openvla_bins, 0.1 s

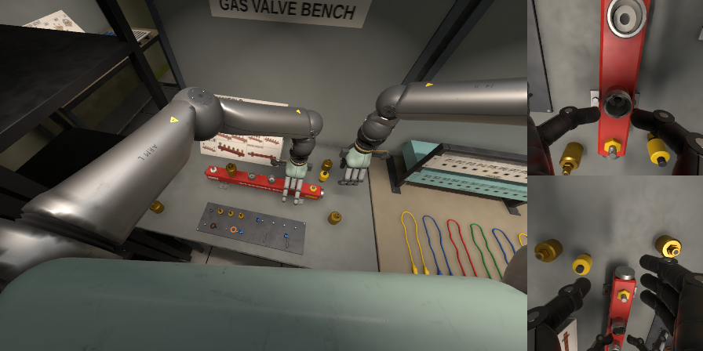R 310 -8 686, -1 55 84, -3 84 -55, 55, tips 0 -37 144, 23 35 146, 0 36 147, -23 36 147. L 122 24 750, 1 54 84, 22 -82 52, 29, tips 0 25 129, 23 -93 137, 0 -22 131, -23 -97 134. Base. Head 2 57. Camera 751, 0 -54 -84

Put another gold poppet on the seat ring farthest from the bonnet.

128 128 128 128 128 128 112 128 128 128 128 128 128 128 128 128 128 128 128 117 132 123 128 126 125 59 128 128 128 128 127 126 128 128 128 128 127 127 128 128 128 128 128
